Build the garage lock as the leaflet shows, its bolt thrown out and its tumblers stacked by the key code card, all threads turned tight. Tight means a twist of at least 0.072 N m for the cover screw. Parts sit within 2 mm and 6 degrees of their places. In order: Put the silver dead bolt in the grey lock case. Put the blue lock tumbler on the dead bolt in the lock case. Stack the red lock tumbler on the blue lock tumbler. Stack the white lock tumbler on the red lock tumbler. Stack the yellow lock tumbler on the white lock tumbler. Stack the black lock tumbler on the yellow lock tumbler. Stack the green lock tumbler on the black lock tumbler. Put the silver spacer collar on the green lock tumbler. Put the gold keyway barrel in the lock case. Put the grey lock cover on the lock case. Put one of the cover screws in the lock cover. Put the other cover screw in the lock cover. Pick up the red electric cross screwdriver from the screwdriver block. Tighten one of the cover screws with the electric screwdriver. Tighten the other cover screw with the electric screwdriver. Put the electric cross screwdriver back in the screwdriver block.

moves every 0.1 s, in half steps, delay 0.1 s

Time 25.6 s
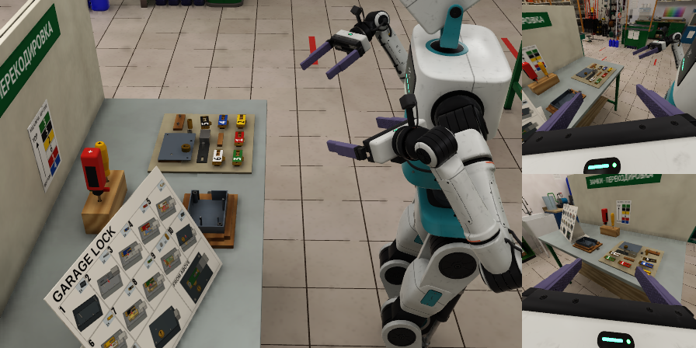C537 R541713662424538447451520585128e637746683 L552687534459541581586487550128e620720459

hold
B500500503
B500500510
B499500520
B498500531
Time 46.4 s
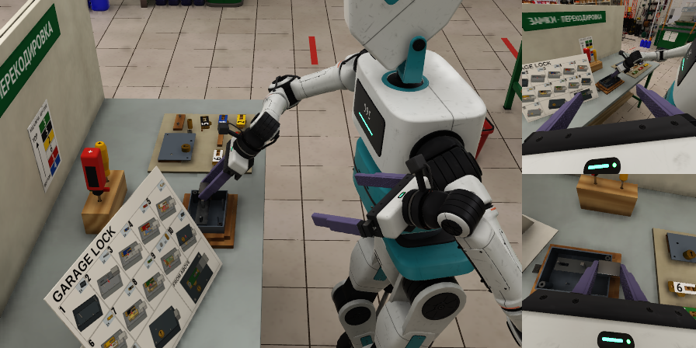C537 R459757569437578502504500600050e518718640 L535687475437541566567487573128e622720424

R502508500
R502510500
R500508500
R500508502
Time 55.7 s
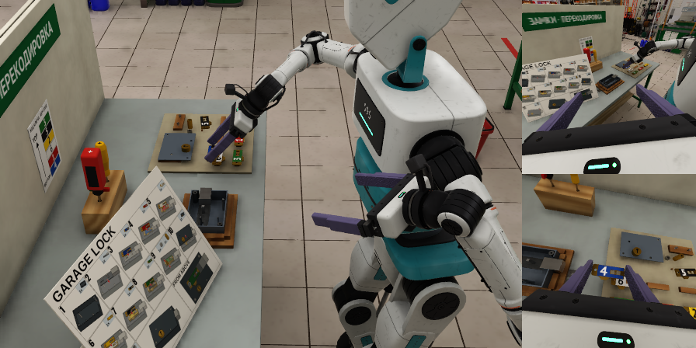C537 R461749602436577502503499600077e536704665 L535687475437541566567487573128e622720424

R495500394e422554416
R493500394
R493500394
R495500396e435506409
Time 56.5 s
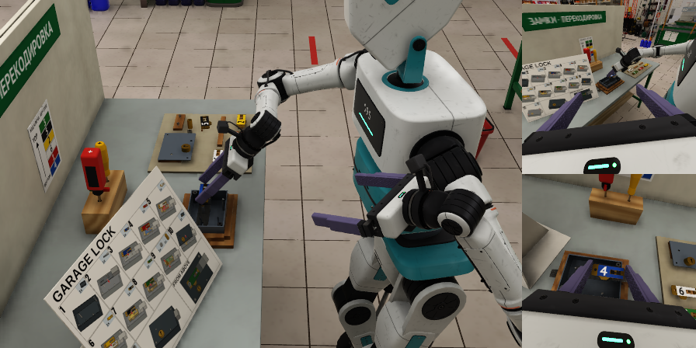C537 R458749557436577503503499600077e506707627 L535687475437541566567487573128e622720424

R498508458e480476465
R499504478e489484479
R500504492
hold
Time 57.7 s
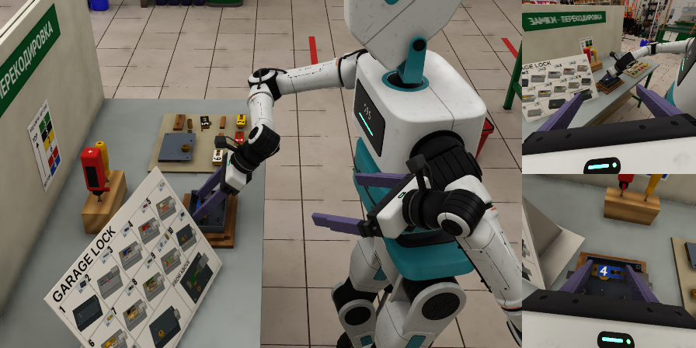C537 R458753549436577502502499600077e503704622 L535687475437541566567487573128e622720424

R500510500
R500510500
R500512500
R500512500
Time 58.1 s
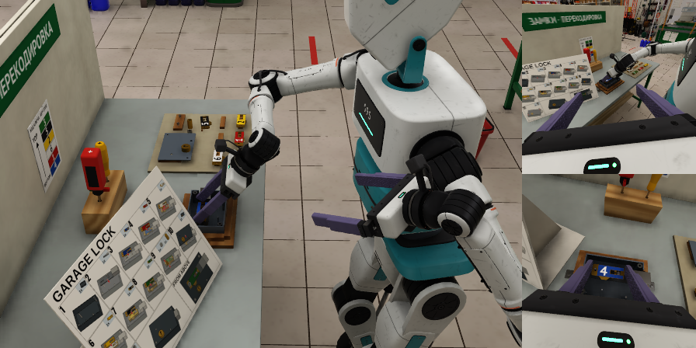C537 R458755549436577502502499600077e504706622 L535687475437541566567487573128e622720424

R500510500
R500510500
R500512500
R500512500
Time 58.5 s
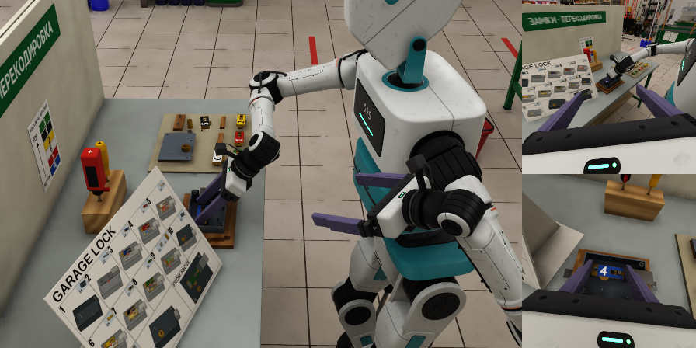C537 R458758549436577502502499600077e504707622 L535687475437541566567487573128e622720424

R500510500
R500510500
R500510500
hold
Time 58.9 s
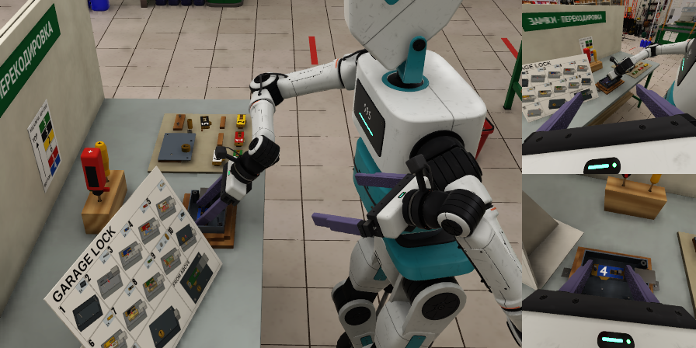C537 R458761549436577502502499600077e505708622 L535687475437541566567487573128e622720424

hold
hold
R500500500500502500510
R500500500500502500506
hold
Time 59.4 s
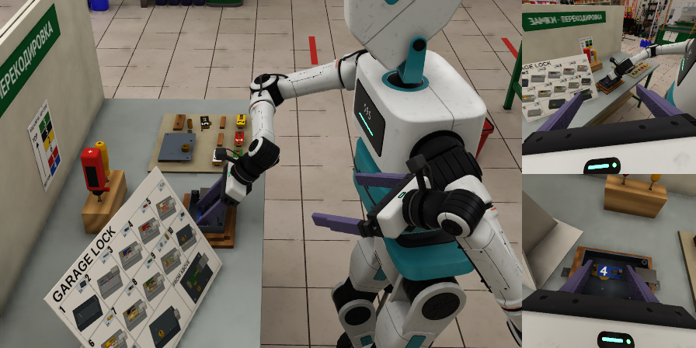C537 R458761549436577502503499600077e505708622 L535687475437541566567487573128e622720424

hold
hold
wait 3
R500492500
R500480500
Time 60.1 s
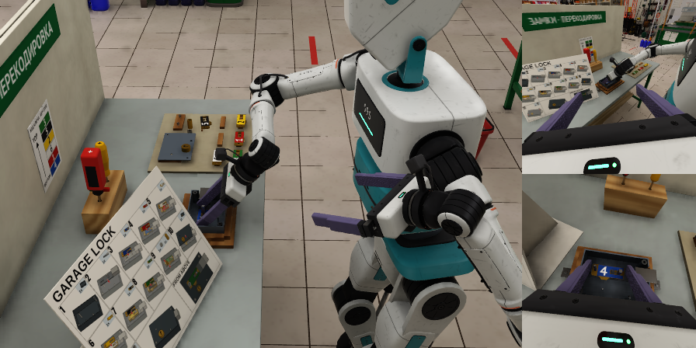C537 R458761549436577502503499600083e505708622 L535687475437541566567487573128e622720424

R500462500
R502448504
R503442516
R506446530500500500508
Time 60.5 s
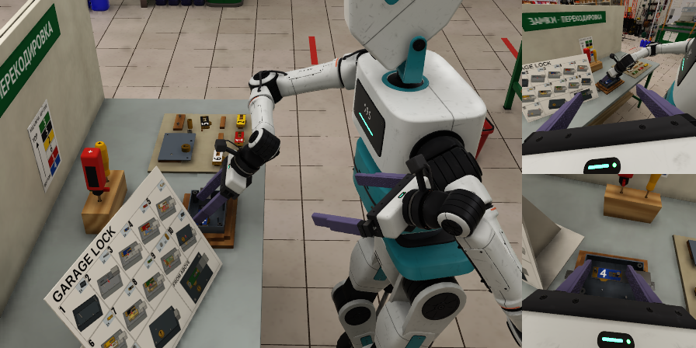C537 R458751549436577502503499600083e503703624 L535687475437541566567487573128e622720424

R511462555500500498500
R516480575
R518494589e536482588
R521504597
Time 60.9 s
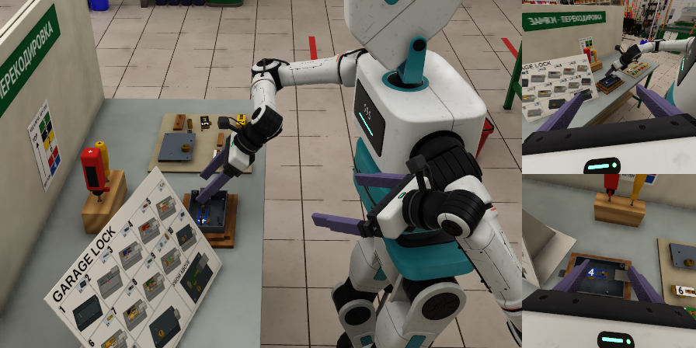C537 R462744565437577502502500600091e509699639 L535687475437541566567487573128e622720424

R521506599
R521508599
R523508601500502498500
R523508601
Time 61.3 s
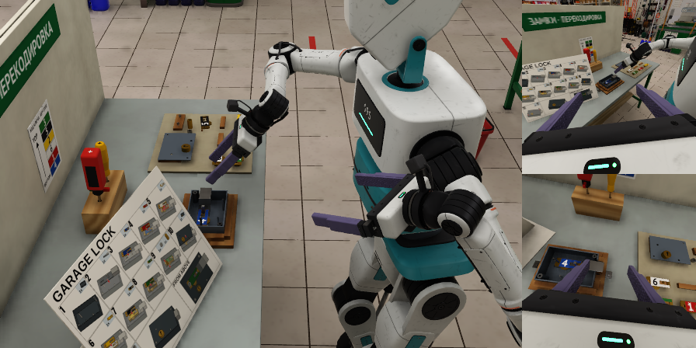C537 R466746585437577502503500600091e524696660 L535687475437541566567487573128e622720424

R521508599500500498500
R521508599
R521506599500500498500
R521506599
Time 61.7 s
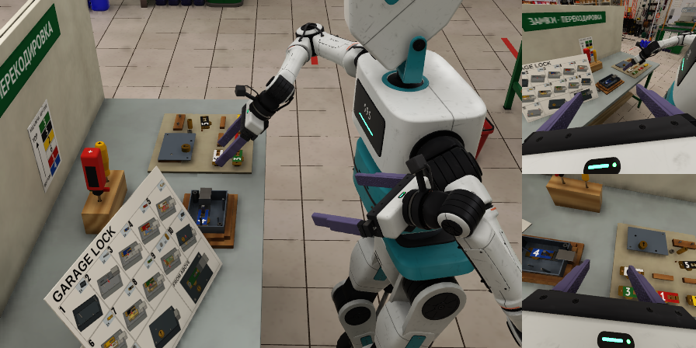C537 R471747607437578502503500600091e548686675 L535687475437541566567487573128e622720424

R523506599
R523508599500502498500
R521510597
R519512593500500498500e582460502
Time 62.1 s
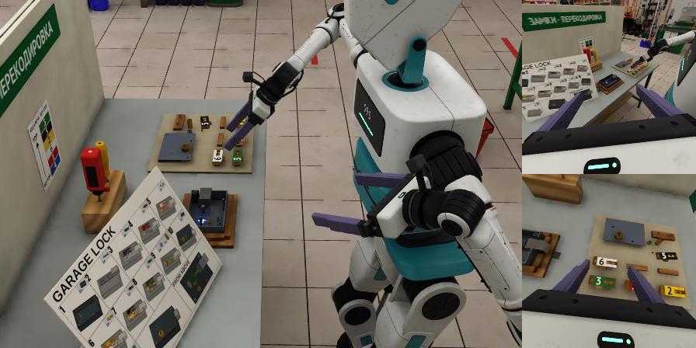C537 R476749629438579502503500600091e570674680 L535687475437541566567487573128e622720424

R518516581e564474497
R513518563
R510518543
R505514524
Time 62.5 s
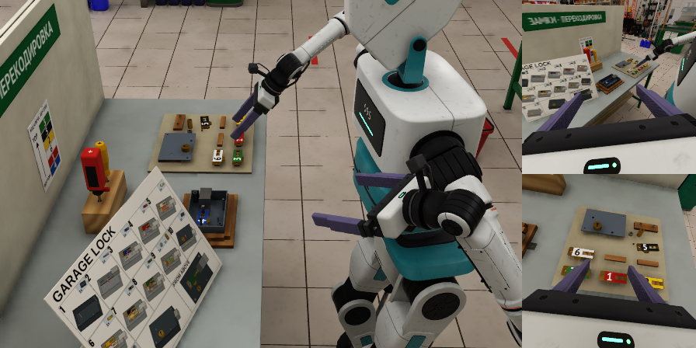C537 R480752645439579502503500600091e581669679 L535687475437541566567487573128e622720424

R501506510
hold
R500500500
hold
R500502500
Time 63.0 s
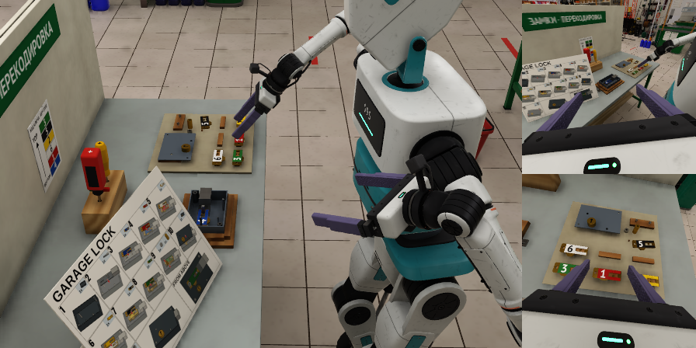C537 R480754647439579502503500600091e581669679 L535687475437541566567487573128e622720424

R502512498
R502522498
R500528500
R500530500
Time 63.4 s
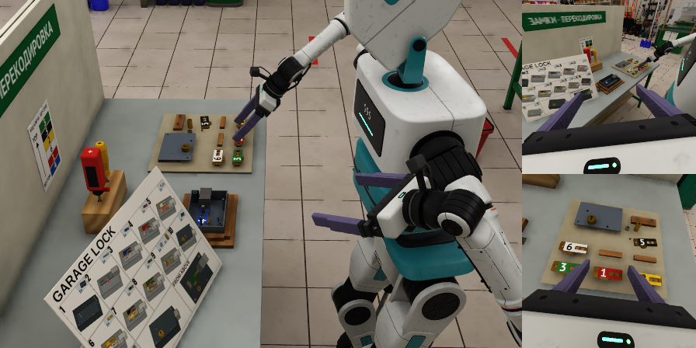C537 R480758647439579502503500600091e579670679 L535687475437541566567487573128e622720424

R500524500
R500514500
R500506500
R500502500
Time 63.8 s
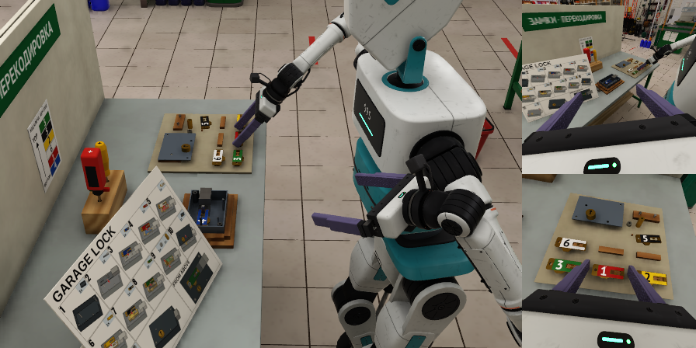C537 R480761647439579502503500600091e578671679 L535687475437541566567487573128e622720424

hold
R500500500500500500460
R500500500500500500460
R500500500500500500460
R500500500500500500460
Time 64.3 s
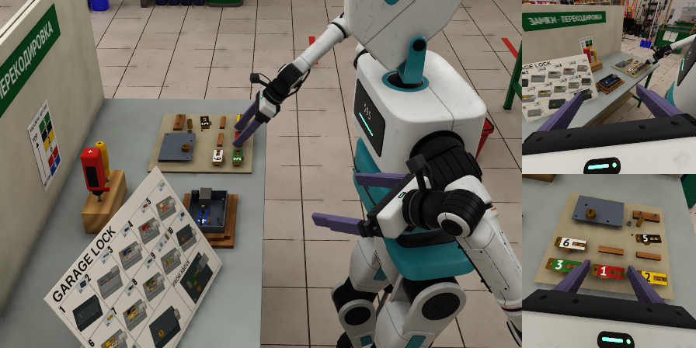C537 R480762647439579502503500600077e578671679 L535687475437541566567487573128e622720424

R500500500500500500490
R500500500500500500490
R500500500500500500490
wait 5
R500492498
R500482496
R497466486
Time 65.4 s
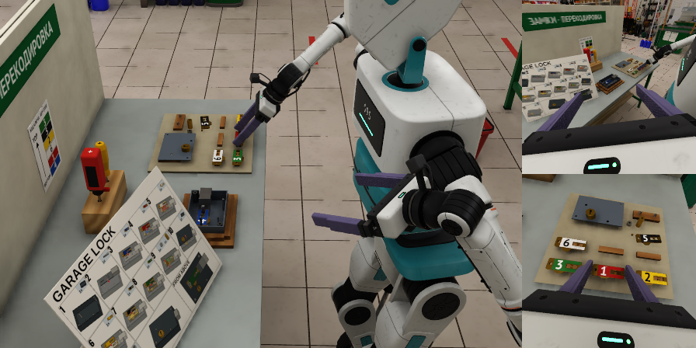C537 R480760646439579502503500600077e578671679 L535687475437541566567487573128e622720424

R493452474
R488452451
R484462429
R480478413
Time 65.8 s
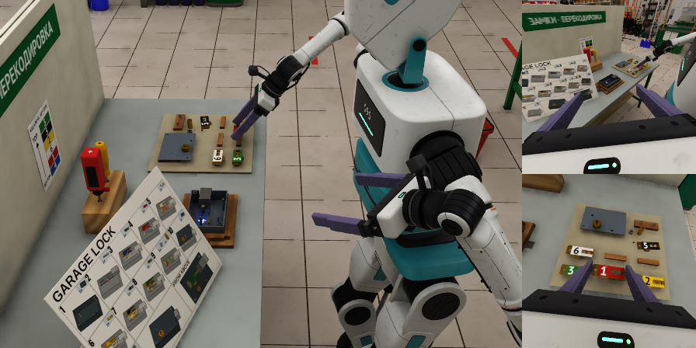C537 R478750636439579502503500600077e574673680 L535687475437541566567487573128e622720424

R479490405
R477498399
R477500399
R477500399
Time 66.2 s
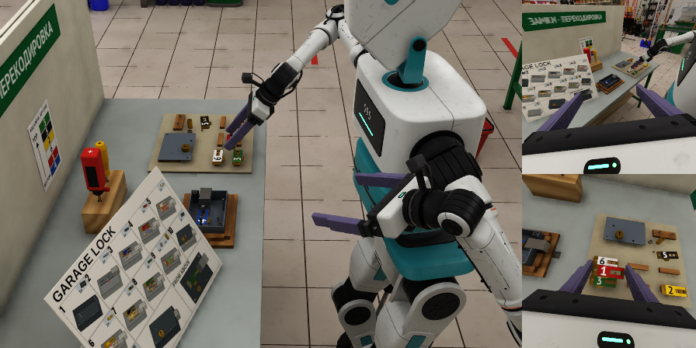C537 R473749614439579502503500600077e552684677 L535687475437541566567487573128e622720423

R477500399e388548448
R477500397e391542436
R477500397500498500500e400540427
R477500399e408536417
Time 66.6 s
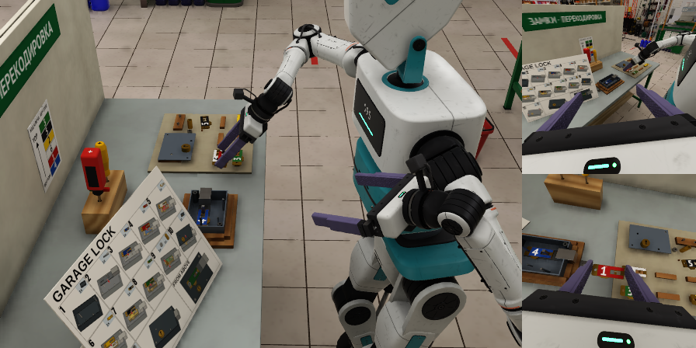C537 R468749594439579502503500600077e528694663 L535687475437541566567487573128e622720424

R477500399e416530410
R479500397e427526406
R479500399e437520405
R479502403e447514403
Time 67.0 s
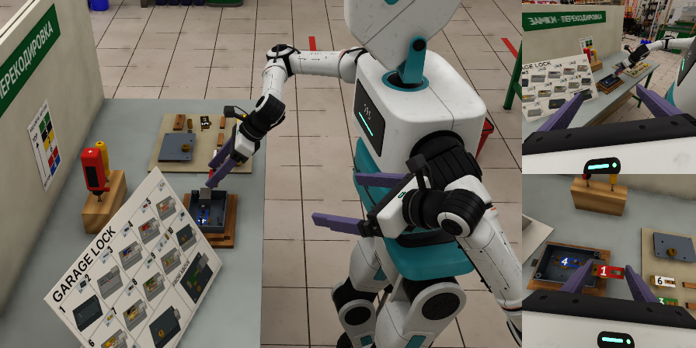C537 R463749572439579502503499600077e511700642 L535687475437541566567487573128e622720424

R481502407
R484504421
R487508437
R492508460
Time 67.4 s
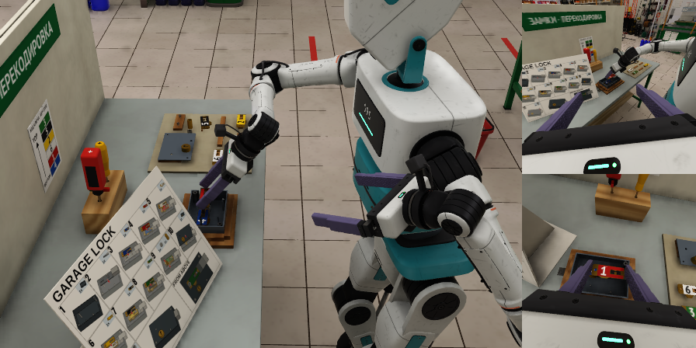C537 R459750553439579502503499600077e504703625 L535687475437541566567487573128e622720424

R495506478
R499504490
hold
hold
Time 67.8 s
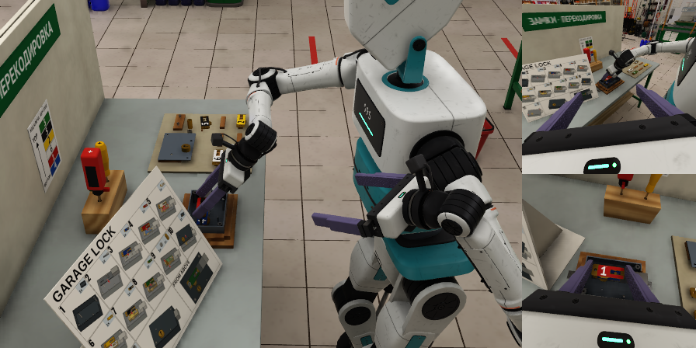C537 R458751549439579502503500600077e503703622 L535687475437541566567487573128e622720424

hold
hold
R500504502500502500500
R500508502
R500510500
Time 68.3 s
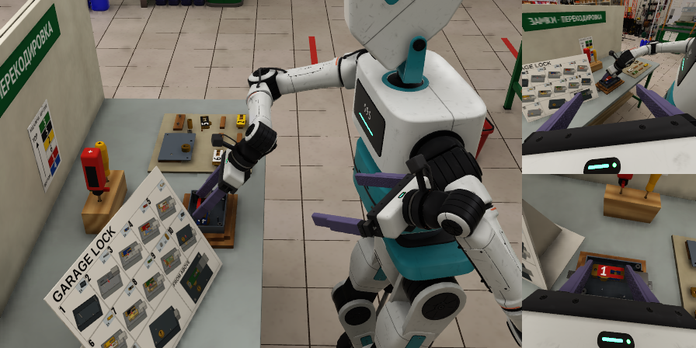C537 R458752549439579502503500600077e503704622 L535687475437541566567487573128e622720424

R500510500
R500510500
R500510500
R500510500
